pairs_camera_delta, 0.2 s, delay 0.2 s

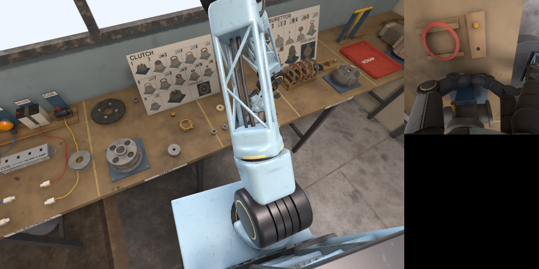R 260 -89 1027, -5 53 84, 23 83 -51, 0, tips 0 -12 158, 30 120 161, 0 8 160, -30 118 162. Camera 834, 0 -53 -85

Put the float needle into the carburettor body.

position x=+0 y=-2 z=-2 thumb thumb_x=+0 thumb_y=+3 thumb_z=-1 index index_x=+0 index_y=-9 index_z=+6 middle middle_x=+0 middle_y=-4 middle_z=-2 ring ring_x=+0 ring_y=-10 ring_z=+7
